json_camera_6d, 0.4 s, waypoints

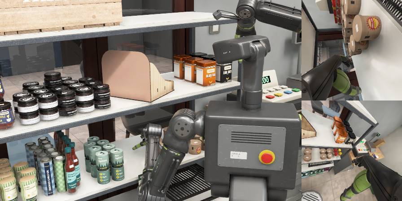R 344 -164 1412, 3 96 29, 22 -29 93, 96, tips 15 -12 123, 21 106 124, 4 106 125, -13 107 122, -28 104 102. L -49 210 1762, -64 48 60, -54 27 -80, 75, tips 15 -2 125, 23 -92 126, 7 -92 125, -10 -40 66, -21 -39 60. Camera 794, -3 -96 -29
{"right": {"position": [0.344, -0.164, 1.412], "rotation": [-0.974, -0.036, 0.222, 0.222, -0.294, 0.930], "gripper": 0.096, "thumb": [0.015, -0.012, 0.123], "index": [0.021, 0.106, 0.124], "middle": [0.004, 0.106, 0.125], "ring": [-0.013, 0.107, 0.122], "little": [-0.028, 0.104, 0.102]}, "left": {"position": [-0.049, 0.210, 1.762], "rotation": [0.542, 0.836, -0.087, -0.543, 0.269, -0.796], "gripper": 0.075, "thumb": [0.015, -0.002, 0.125], "index": [0.023, -0.092, 0.126], "middle": [0.007, -0.092, 0.125], "ring": [-0.010, -0.040, 0.066], "little": [-0.021, -0.039, 0.060]}}

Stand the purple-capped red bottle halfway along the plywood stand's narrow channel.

{"right": {"position": [0.344, -0.164, 1.413], "rotation": [-0.975, -0.037, 0.221, 0.222, -0.294, 0.930], "gripper": 0.096, "thumb": [0.015, -0.012, 0.123], "index": [0.021, 0.106, 0.124], "middle": [0.004, 0.106, 0.125], "ring": [-0.013, 0.107, 0.122], "little": [-0.028, 0.104, 0.102]}, "left": {"position": [-0.053, 0.157, 1.834], "rotation": [0.359, 0.927, 0.107, -0.452, 0.273, -0.849], "gripper": 0.075, "thumb": [0.015, -0.002, 0.125], "index": [0.023, -0.092, 0.126], "middle": [0.007, -0.092, 0.125], "ring": [-0.010, -0.040, 0.066], "little": [-0.021, -0.039, 0.060]}}
